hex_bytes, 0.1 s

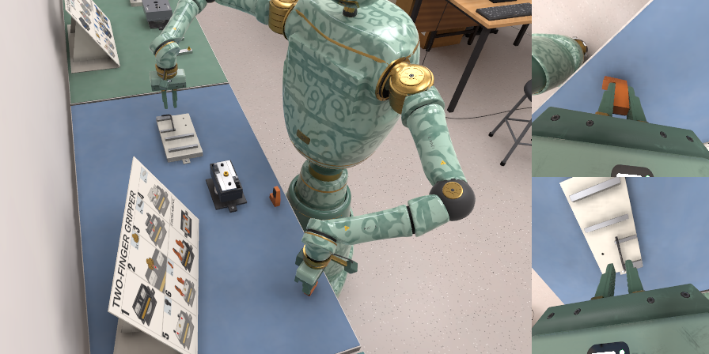R -266 923 1236, -1 100 -1, -96 -1 -27, 20. L 179 1003 601, 1 100 -1, -54 0 -84, 19. Base. Camera 1040, 5 71 70, 100 -7 0

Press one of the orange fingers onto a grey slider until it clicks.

800800800800800800D287757D27997FE7FE840FF3800800800
